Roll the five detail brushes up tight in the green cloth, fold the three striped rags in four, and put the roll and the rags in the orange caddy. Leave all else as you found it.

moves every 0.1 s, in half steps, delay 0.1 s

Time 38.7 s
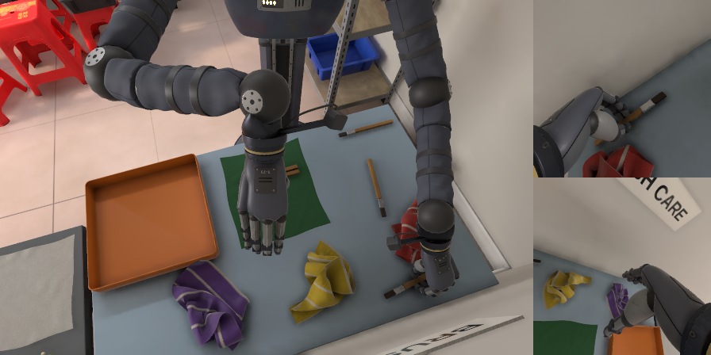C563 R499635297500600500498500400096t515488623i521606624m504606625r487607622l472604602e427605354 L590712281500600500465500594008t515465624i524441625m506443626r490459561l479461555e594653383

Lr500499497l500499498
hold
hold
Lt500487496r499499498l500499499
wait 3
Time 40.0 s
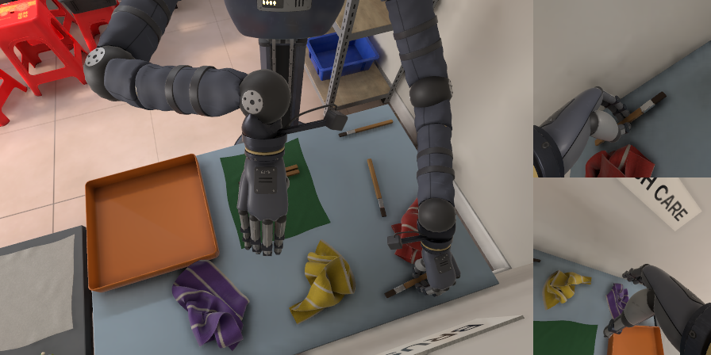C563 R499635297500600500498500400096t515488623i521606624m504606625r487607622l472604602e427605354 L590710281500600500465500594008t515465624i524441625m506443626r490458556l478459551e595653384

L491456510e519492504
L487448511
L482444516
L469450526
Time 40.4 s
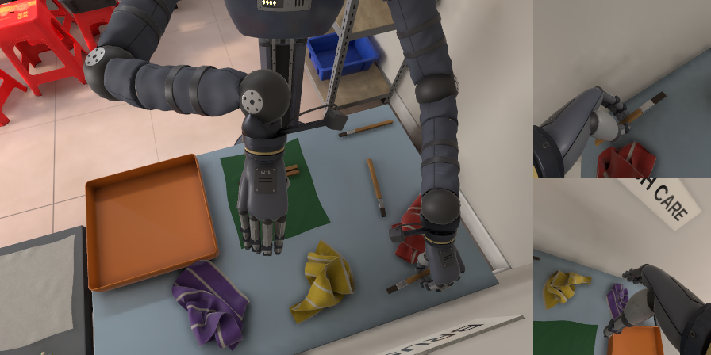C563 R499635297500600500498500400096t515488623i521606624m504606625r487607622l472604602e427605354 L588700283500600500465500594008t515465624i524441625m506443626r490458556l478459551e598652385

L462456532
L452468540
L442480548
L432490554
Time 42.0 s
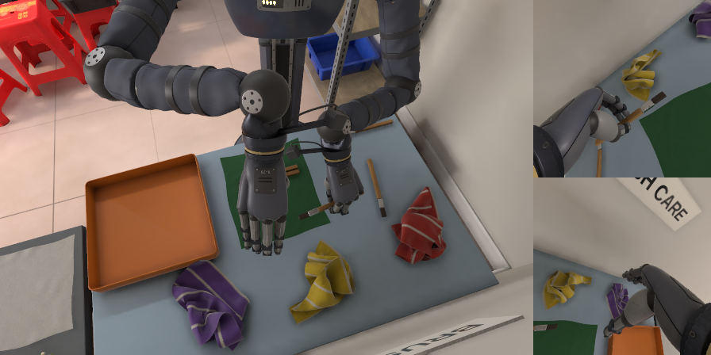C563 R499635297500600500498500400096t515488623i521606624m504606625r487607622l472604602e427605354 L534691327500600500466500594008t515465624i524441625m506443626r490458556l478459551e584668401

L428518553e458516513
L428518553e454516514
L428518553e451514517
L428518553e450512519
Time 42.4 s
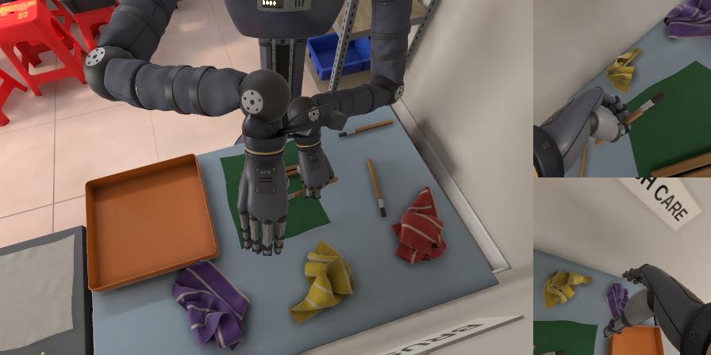C563 R499635297500600500498500400096t515488623i521606624m504606625r487607622l472604602e427605354 L518695339500600500467500594008t515465624i524441625m506443626r490458556l478459551e575672405

L428518553e448510519
L433520550e450510519
L438520545e455508518
L450520538e463504516
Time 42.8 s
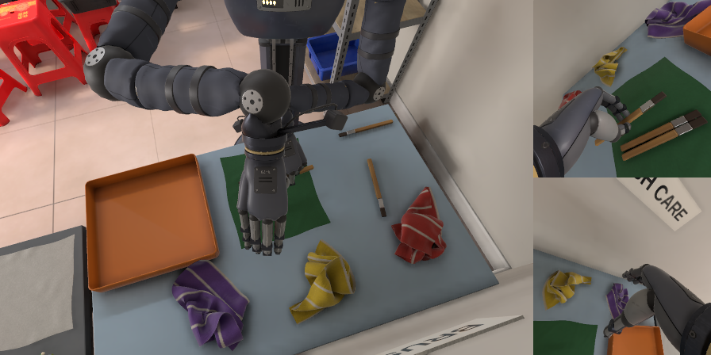C563 R499635297500600500498500400096t515488623i521606624m504606625r487607622l472604602e427605354 L503699351500600500467500594008t515465624i524441625m506443626r490458556l478459551e564674409

L462522530t500488496m500509495r500499500
L475524519
L487520511
L495516505m499507497
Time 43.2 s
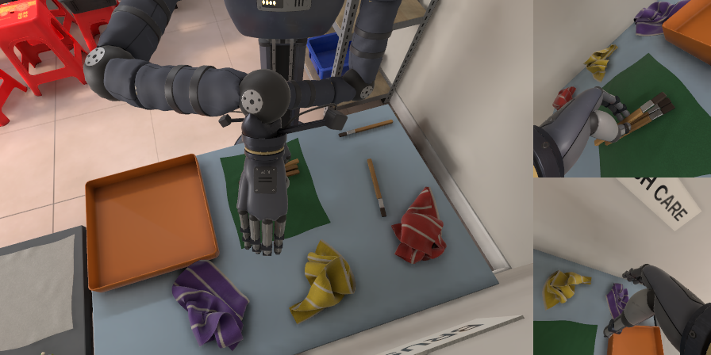C563 R499635297500600500498500400096t515488623i521606624m504606625r487607622l472604602e427605354 L494704357500600500467500594008t515466624i524442625m507443625r490457556l478459551e558675412

L500512502
hold
hold
L500500500
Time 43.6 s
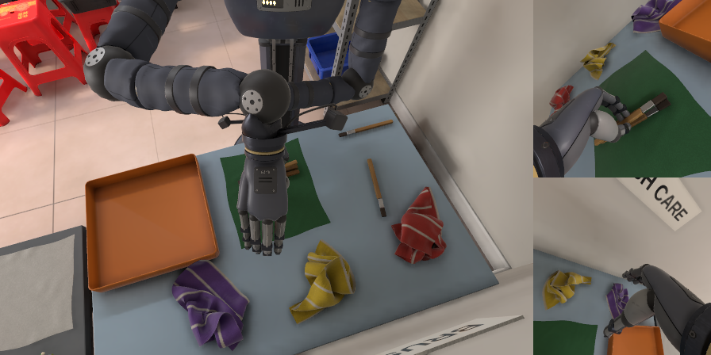C563 R499635297500600500498500400096t515488623i521606624m504606625r487607622l472604602e427605354 L493706358500600500467500594008t515466624i524442625m507443625r490457556l478459551e558675413

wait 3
L500500500500502500500
L500502500500504500500
L500506502500504500500
L500508502500506500500
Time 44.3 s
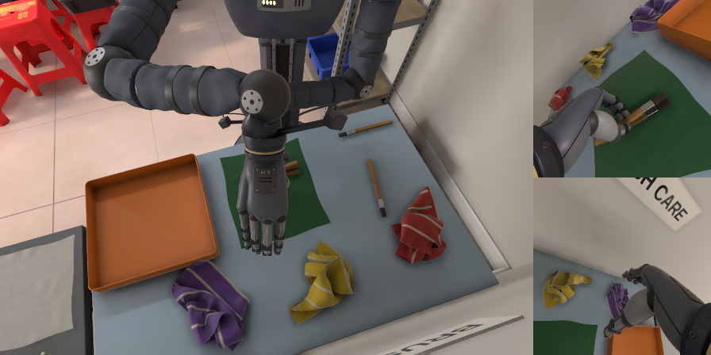C563 R499635297500600500498500400096t515488623i521606624m504606625r487607622l472604602e427605354 L493707358500600500468500595008t515466624i524442625m507443625r490457556l478459551e558675413

L500510502500506500500
L500508502500506500500
hold
L500502500500502500500t501490497i499503499m499506497
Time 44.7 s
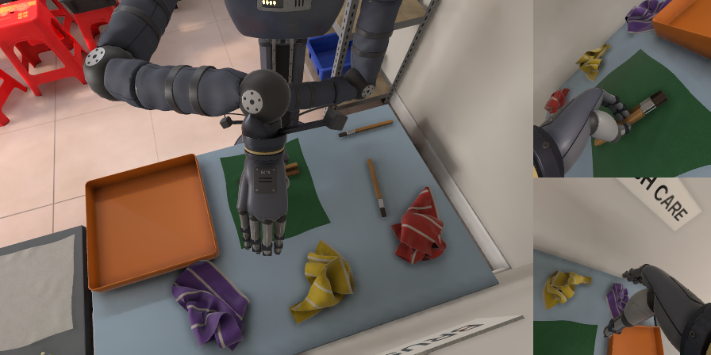C563 R499635297500600500498500400096t515488623i521606624m504606625r487607622l472604602e427605354 L493709358500600500472500596008t515466624i524442625m507443625r490457556l478459551e560675414

Lt500497499i500501500m500502499
Lt500501500i500499500m500499500
Lt500502500i500498500m500498500
Lt500503500i500497500m500497500
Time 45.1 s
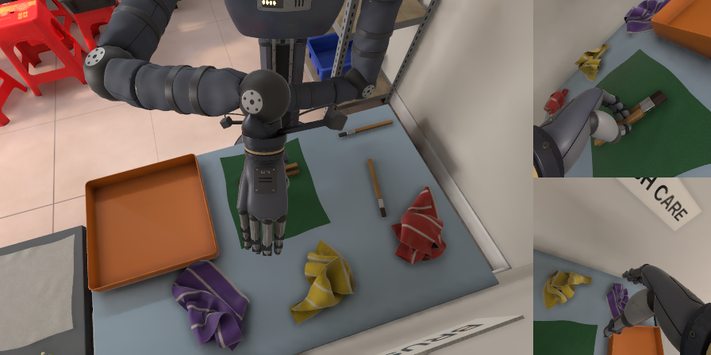C563 R499635297500600500498500400096t515488623i521606624m504606625r487607622l472604602e427605354 L493709358500600500473500596011t515468625i524441625m507442626r490457556l478459551e560675414

Lt500504500i500496500m500496500
Lt500508500i500491500m500489500r500501502l500501502
Lr500502506l500502505
Lr500501504l500501504
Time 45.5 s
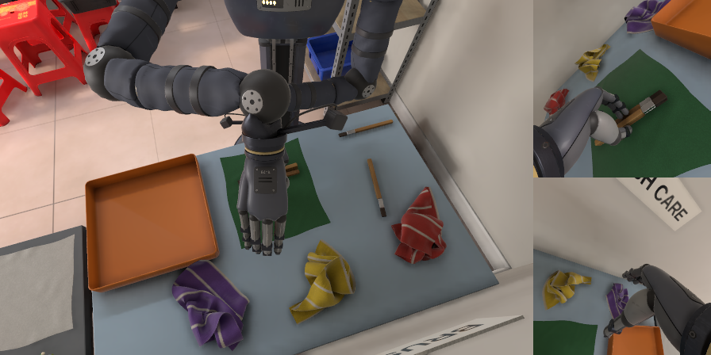C563 R499635297500600500498500400096t515488623i521606624m504606625r487607622l472604602e427605354 L493709358500600500473500596024t515473625i524434625m507434626r490458557l478459552e560675414

hold
Lr500500502l501500502
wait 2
Lr500500502l500500502
Lr500500502
Lr500500502l500500502
Lr500500502
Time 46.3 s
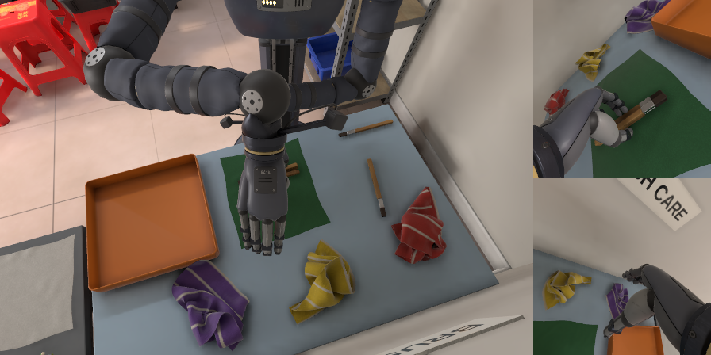C563 R499635297500600500498500400096t515488623i521606624m504606625r487607622l472604602e427605354 L493709358500600500473500596031t515476625i524431625m507430626r490459564l478460558e560675414

Lr500501501
Lr500501501
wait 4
Ri501500500r500492501l500499501
Ri502500500m501500500r500462496l502480507
Rm502500500r502437471l505448498
Ri502500500m502500500r502446450l507437471
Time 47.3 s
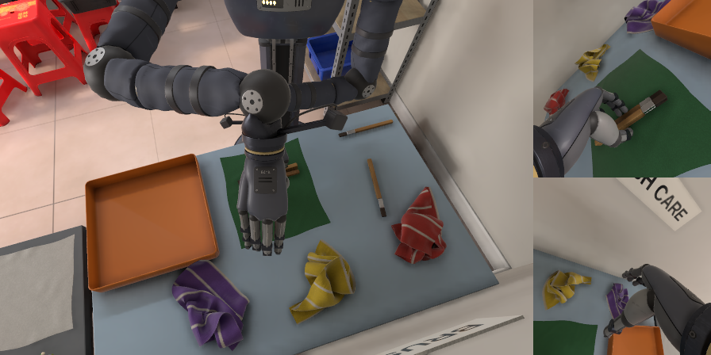C563 R499635297500600500498500400096t515488623i522605624m504606625r487594623l472600605e427605354 L493709358500600500473500596031t515476625i524431625m507430626r490460566l478460559e560675414

Rr502472451l505457452
Rr501495472l502486460
Rl500500481
Rr500501497
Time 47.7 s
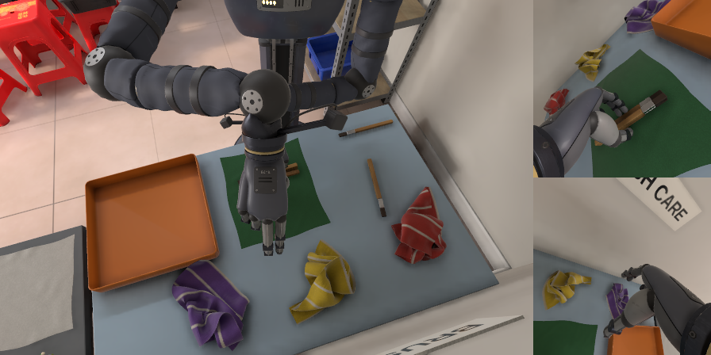C563 R499635297500600500498500400096t515488623i524605624m506606625r490540570l478538565e427605354 L493709358500600500473500596031t515476625i524431625m507430626r490460566l478460559e560675414

Rr500500498l501500498 L502496500
L502492500
L502486500
L503480503
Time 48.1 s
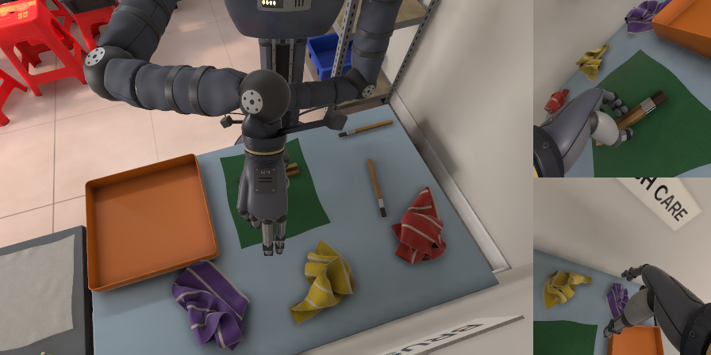C563 R499635297500600500498500400096t515488623i524605624m506606625r490540566l479539560e427605354 L493708358500600500473500596031t515476625i524431625m507430626r490460566l478460559e560675414

L513476507
L526476512
L543478520e539500507
L559484530e558500515
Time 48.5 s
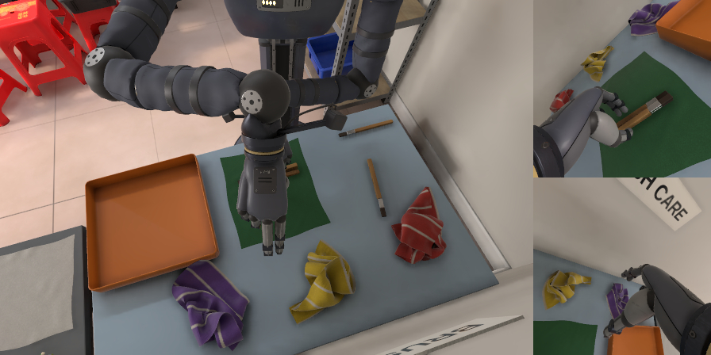C563 R499635297500600500498500400096t515488623i524605624m506606625r490540566l479539559e427605354 L496703360500600500473500596031t515476625i524431625m507430626r490460566l478460559e562675414

L572490537
L583496542
L588500545
L590502547e596476545
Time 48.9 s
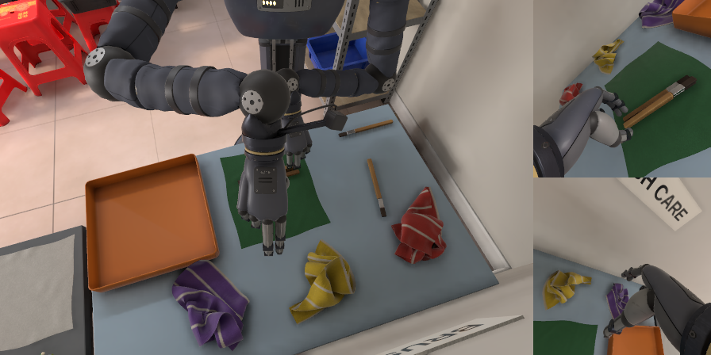C563 R499635297500600500498500400096t515488623i524605624m506606625r490540566l479539559e427605354 L511701367500600500473500596031t515476625i524431625m507430626r490460566l478460559e577675420

L590502547e599466543
L590504547e598458545
L588506547e598448545
L587506549e596436545
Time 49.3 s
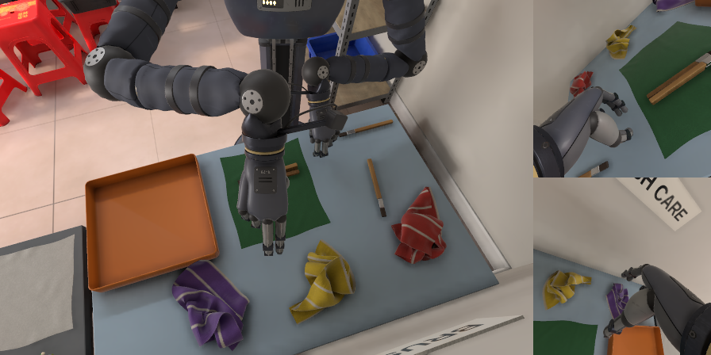C563 R499635297500600500498500400096t515488623i524605624m506606625r490540566l479539559e427605354 L531701377500600500473500596031t515476625i524431625m507430626r490460566l478460559e599668430

L587506551500498500500e595424540
L587506551e591412533
L585508548e586404526
L585508548500498498500e578398516
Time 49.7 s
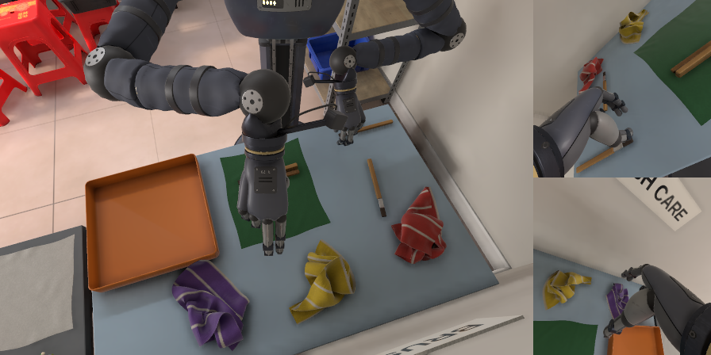C563 R499635297500600500498500400096t515488623i524605624m506606625r490540566l479539559e427605354 L550703388500600500472500596031t515476625i524431625m507430626r490460566l478460559e620651439

L580508545
L569510540
L554512533
L540512524
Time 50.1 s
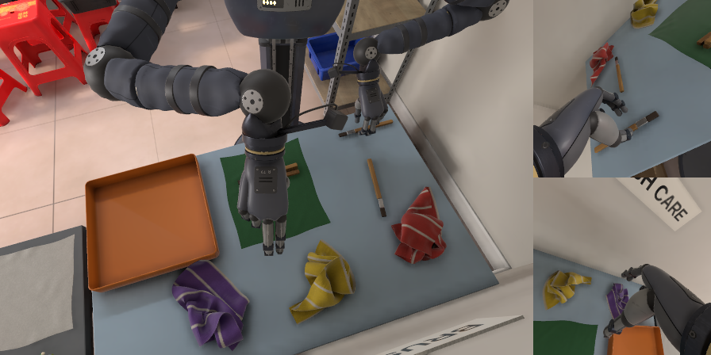C563 R499635297500600500498500400096t515488623i524605624m506606625r490540566l479539559e427605354 L567705398500600500471500596031t515476625i524431625m507430626r490460566l478460559e635630441

L525510514500498500500
L513510507
L503508503
L500506500
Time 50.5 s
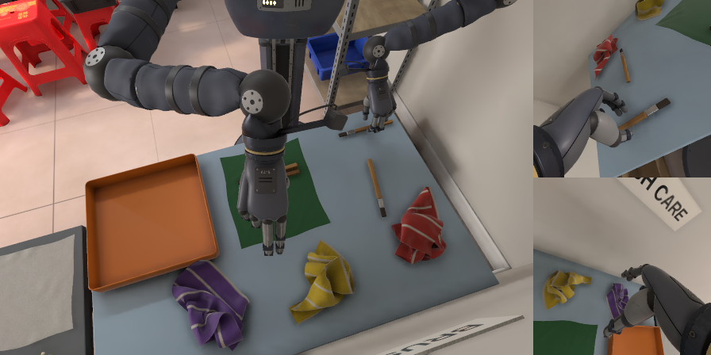C563 R499635297500600500498500400096t515488623i524605624m506606625r490540566l479539559e427605354 L574707401500600500471500596031t515476625i524431625m507430626r490460566l478460559e638623440

hold
hold
hold
L498502500
L498506500
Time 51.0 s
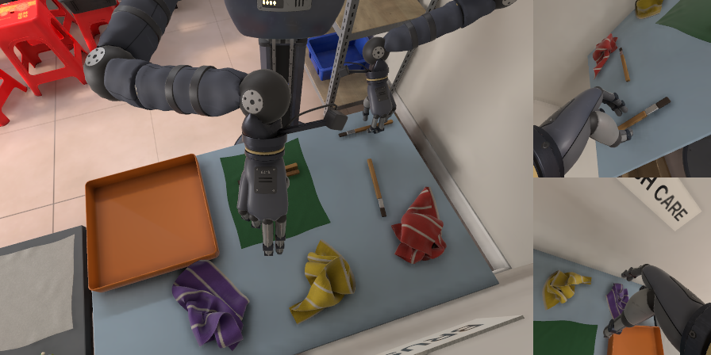C563 R499635297500600500498500400096t515488623i524605624m506606625r490540566l479539559e427605354 L574708401500600500471500596031t515476625i524431625m507430626r490460566l478460559e637624440

L498510501
L498514501
L500514500
L500512500
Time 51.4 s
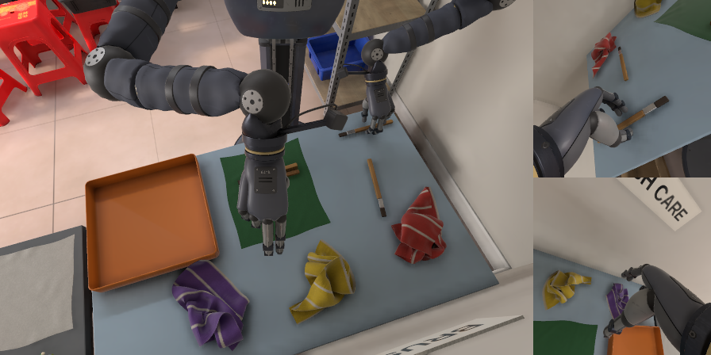C563 R499635297500600500498500400096t515488623i524605624m506606625r490540566l479539559e427605354 L573710401500600500471500596031t515476625i524431625m507430626r490460566l478460559e637626441

hold
hold
L500500500t500495500i500503501m500505500
L500502500t500494500i500504501m500506500
